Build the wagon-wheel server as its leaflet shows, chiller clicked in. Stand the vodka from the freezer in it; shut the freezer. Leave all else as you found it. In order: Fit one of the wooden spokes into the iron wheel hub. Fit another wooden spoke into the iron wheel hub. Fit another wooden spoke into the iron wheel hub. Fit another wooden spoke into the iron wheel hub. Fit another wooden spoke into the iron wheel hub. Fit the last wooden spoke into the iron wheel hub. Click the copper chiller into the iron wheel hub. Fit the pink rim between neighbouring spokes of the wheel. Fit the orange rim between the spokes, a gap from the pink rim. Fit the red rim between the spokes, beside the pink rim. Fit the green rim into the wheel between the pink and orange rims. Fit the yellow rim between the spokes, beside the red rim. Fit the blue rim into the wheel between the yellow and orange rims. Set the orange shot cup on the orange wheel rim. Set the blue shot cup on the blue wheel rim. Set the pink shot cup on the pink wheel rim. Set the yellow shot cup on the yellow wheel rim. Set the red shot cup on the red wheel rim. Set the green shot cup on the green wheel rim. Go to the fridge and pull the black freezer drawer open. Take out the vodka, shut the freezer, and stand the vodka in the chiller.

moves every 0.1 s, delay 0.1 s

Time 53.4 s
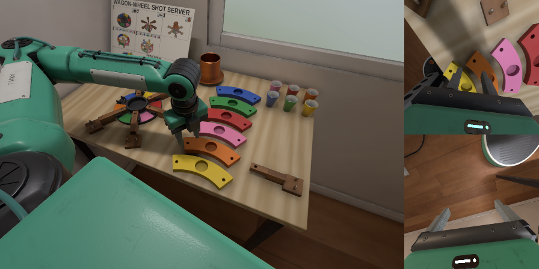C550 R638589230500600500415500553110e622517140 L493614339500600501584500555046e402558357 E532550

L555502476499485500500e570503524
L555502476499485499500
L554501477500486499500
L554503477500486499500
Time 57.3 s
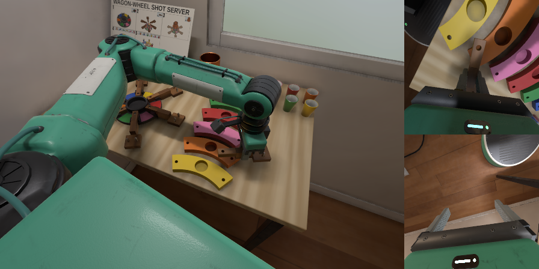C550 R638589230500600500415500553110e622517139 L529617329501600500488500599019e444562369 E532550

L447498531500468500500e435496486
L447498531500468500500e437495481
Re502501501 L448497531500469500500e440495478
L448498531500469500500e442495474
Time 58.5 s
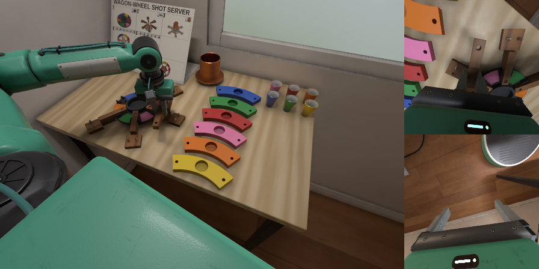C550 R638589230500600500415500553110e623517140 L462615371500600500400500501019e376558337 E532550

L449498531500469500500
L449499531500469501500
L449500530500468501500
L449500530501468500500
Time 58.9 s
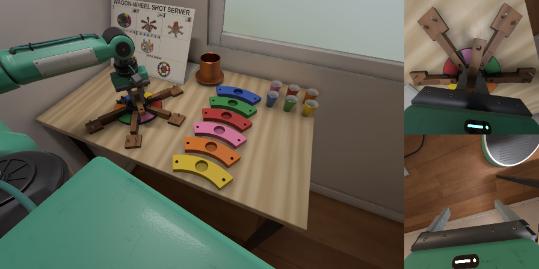C550 R638589230500600500415500553110e623517140 L440615386500600499411500455019e368556327 E532550

L450499530501469500500
L452499528500471500500
L457500526500474500500
L468500520501480501500
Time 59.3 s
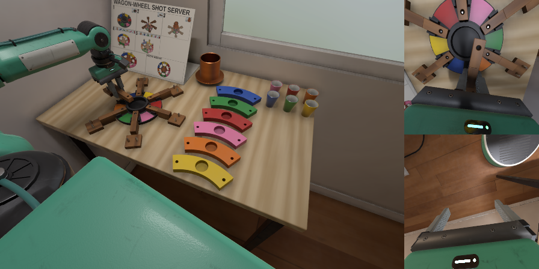C550 R638589230500600500415500553110e623517140 L419615399501600499441500419019e365555323 E532550

L479499512501487501500
L490499505501494501500
L497499501500498500500
L501499499500500500500
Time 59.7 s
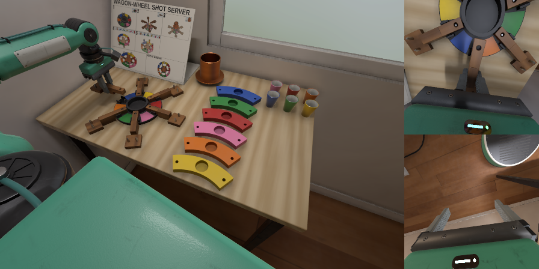C550 R638589230500600500415500553110e623517140 L409616405500600500460500408019e365555323 E532550

hold
L501500499
L501507498
L502514498
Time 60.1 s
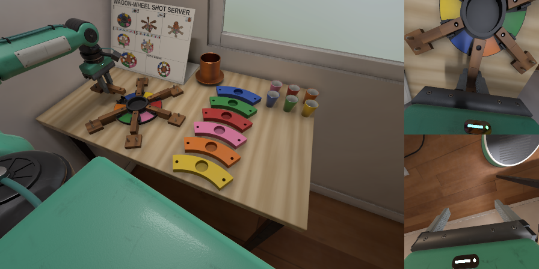C550 R638589230500600500415500553110e623517140 L409616405500600500460500408019e365555323 E532550

L502517498
L501516499
L500513499
L500510499
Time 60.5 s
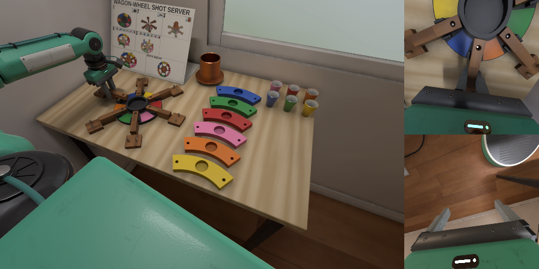C550 R638589230500600500415500553110e623517140 L409623405500600500460500408019e365556323 E532550

L500509499
L501509499
hold
hold
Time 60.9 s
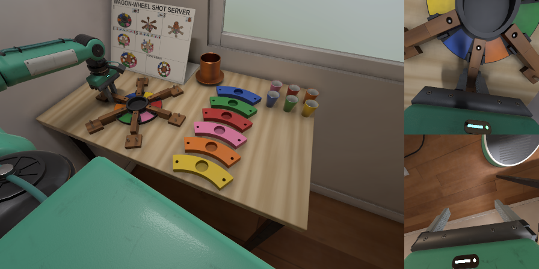C550 R638589230500600500415500553110e623517140 L409628405500600500460500408019e366556324 E532550

hold
L501501499500500500527
hold
hold
hold
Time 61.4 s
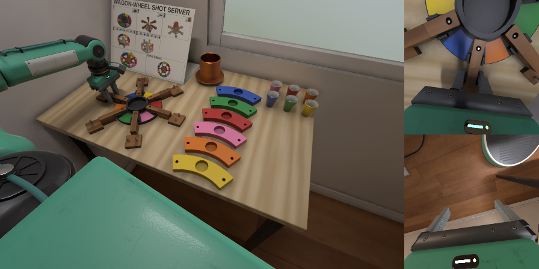C550 R638589230500600500415500553110e623517140 L409628405500600499460499408043e366556324 E532550

L500492498
L502481498
L514474496
L532475492
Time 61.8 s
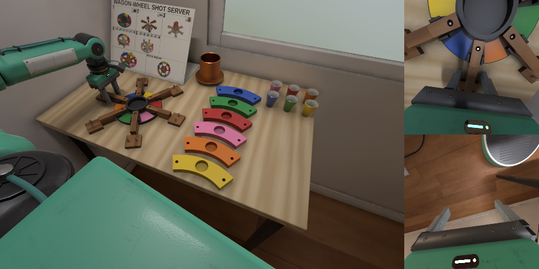C550 R638589230500600500415500553110e623517140 L410625405500600500460500408046e365556324 E532550

L548479490
L556483490
L560485490
L560486492
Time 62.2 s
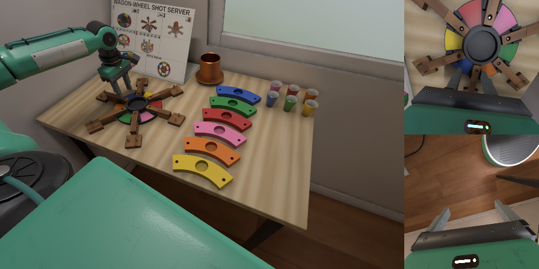C550 R638589230500600500415500553110e623517140 L428616401500600500460500408046e369557329 E532550

L560485497500499500540
L560485502500499500540e533503535
L559484508500500499540
L558483514500500499540
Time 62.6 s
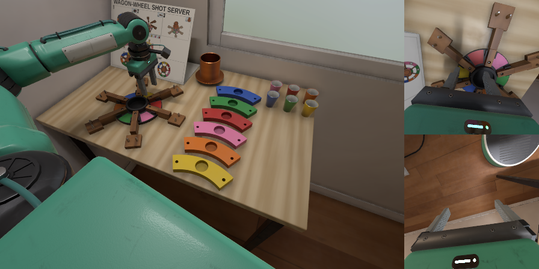C550 R638589230500600500415500553110e623517140 L458609400499600500461500408078e385559346 E532550

L554484521500500500524
L552484527
L549485533
L545485538
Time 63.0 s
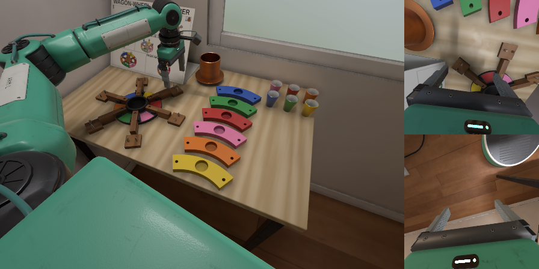C550 R638589230500600500415500553110e622517139 L479603408499600499461499408110e402560357 E532550

L542489543501499499500e560493523
L540494546e563491519
L536498547
L531501545501500500500
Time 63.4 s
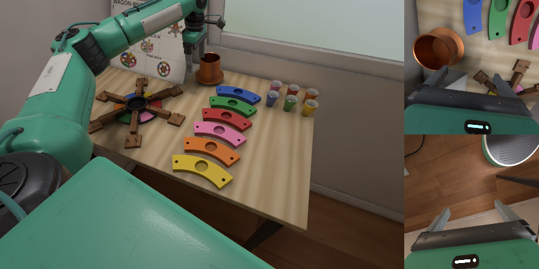C550 R638589230500600500415500553110e622517139 L498599426500600499462499408110e428557367 E532550

L525502538
L517501527
L508500516
hold
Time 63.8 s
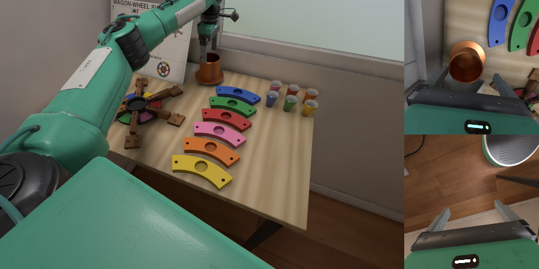C550 R637590230500600500415500553110e622517139 L510599442500600499462499408110e453555369 E532550

hold
hold
hold
L497508501
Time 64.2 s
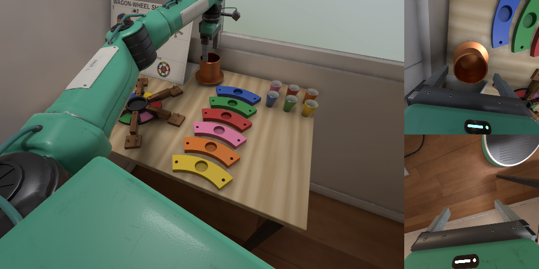C550 R638589230500600500415500553110e622517139 L511599444500600500462500408110e456554369 E532550

L496517502
L496522501500499500500
L498523500
L499524499
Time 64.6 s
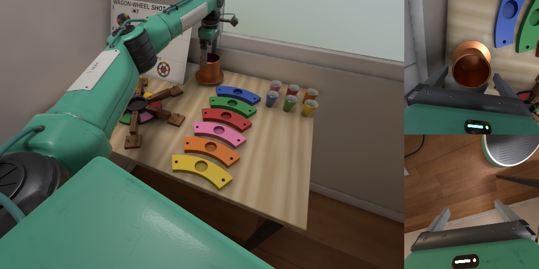C550 R638590230500600500415500553110e622517139 L510606445500600500462500407110e456557369 E532550

L499523499
L499523499e501509498
L499523499
L499521499
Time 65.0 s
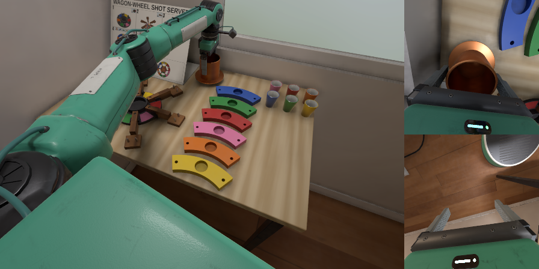C550 R637589230500600500415500553110e622517139 L510616445500600500462500407110e455562368 E532550

L500517499500500500460
L500508499500500499460
L499502499500500500460
L499501499500500500490
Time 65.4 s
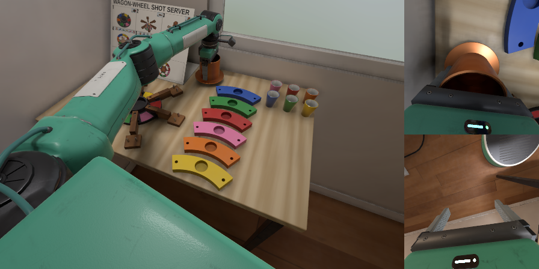C550 R638589230500600500415500553110e622517139 L510623445500600500462500407092e456565368 E532550

L499499499500500500490
L499489498500500500490
L498477496
L495467485
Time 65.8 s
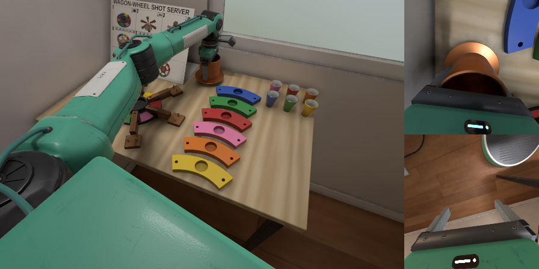C550 R638589230500600500415500553110e622517139 L510622444499600500462500407092e456565368 E532550

L491465471e459488500
L486476456
L482490445
L478497441
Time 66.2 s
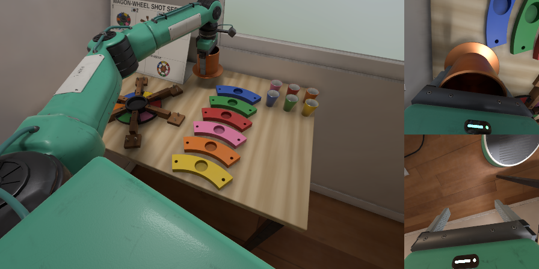C550 R637589230500600500415500553110e621516139 L507610434499600501462501407092e439560368 E532550

L474499442
L469499445e447500483
L463499449
L455498456
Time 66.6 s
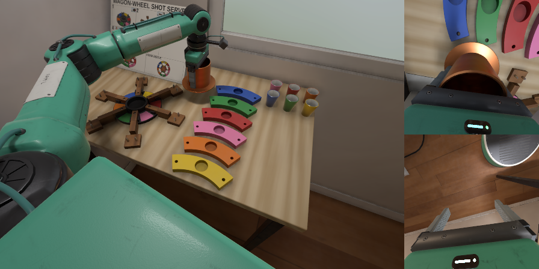C550 R638589230500600500415500553110e622517139 L496610409500600501462501407092e415563362 E532550

L449499464
L444499474500500500500
L441499481
L438499488
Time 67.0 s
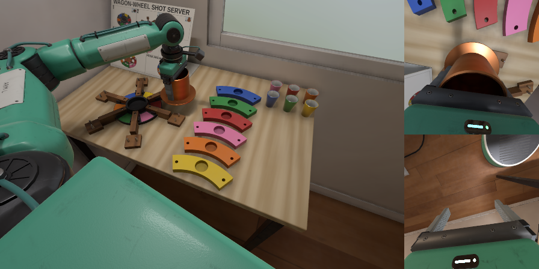C550 R638589230500600500415500553110e622517139 L475610394500600501462501407092e392562351 E532550

L438498494
L442498498
L449498500
L461499501
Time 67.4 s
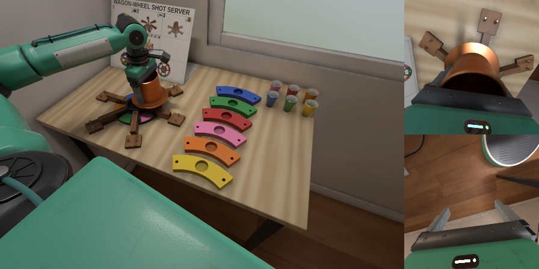C550 R638589230500600500415500553110e623517140 L449611392500600500462500407092e374558335 E532550

L474499500
L487498500
hold
hold
